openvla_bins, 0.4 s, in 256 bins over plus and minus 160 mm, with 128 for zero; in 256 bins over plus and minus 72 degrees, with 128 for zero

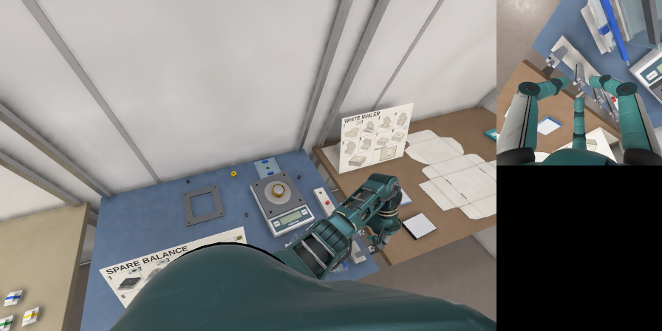R 429 242 716, 0 59 81, -53 -68 50, 38, tips 0 -27 152, 24 14 153, -24 14 153. Base. Camera 875, 0 -59 -81

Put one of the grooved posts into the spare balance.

128 141 146 128 128 128 66 128 128 128 128 128 128 128 128 128 128 128 128
